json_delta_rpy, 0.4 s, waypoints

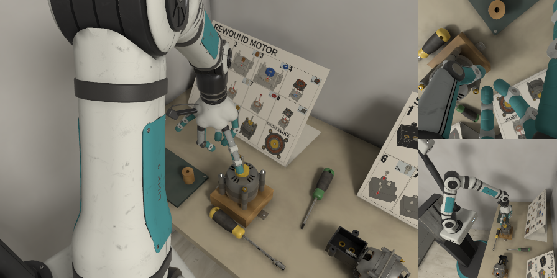R 426 308 169, 1 0 -100, 99 14 1, 19, tips 0 -18 147, 105 -34 135, 10 14 147, -10 13 147, -103 -34 137. Base. Camera 70 -178 817, 39 57 -73, 79 -61 -6

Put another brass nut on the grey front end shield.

{"arm": {"position": {"x": -93.2, "y": 120.2, "z": -13.2}, "rotation": {"roll": 0.2, "pitch": 0.2, "yaw": 9.3}, "thumb": {"thumb_x": 0.0, "thumb_y": 0.4, "thumb_z": -0.4}, "index": {"index_x": 7.0, "index_y": -2.0, "index_z": -6.0}, "middle": {"middle_x": 0.0, "middle_y": 0.5, "middle_z": -0.2}, "ring": {"ring_x": 0.0, "ring_y": 0.3, "ring_z": 0.0}, "little": {"little_x": -9.7, "little_y": -2.7, "little_z": -7.0}}, "base": {"forward": 0.0, "left": 0.1, "turn_left": 0.0}}
